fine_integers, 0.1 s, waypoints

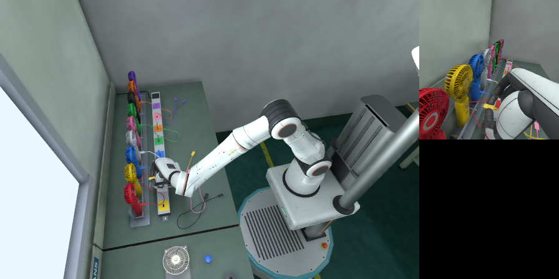R 731 -172 128, 51 -16 -84, -6 -99 15, 0, tips 24 52 154, 26 80 156, 9 64 89, -14 61 79, -31 60 72. Base. Camera 615 476 1137, -15 -62 -77, -97 25 -1
73107,-17232,12798,28708,-225,7987,0,2354,5236,15441,2597,7977,15578,901,6402,8866,-1450,6116,7933,-3115,5963,7194,0,0,0

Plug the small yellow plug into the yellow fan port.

74554,-17793,9452,29441,-2488,8115,51,2655,6715,14756,2851,6683,14895,903,6405,8859,-1484,6162,7899,-3021,5891,7277,3,62,0
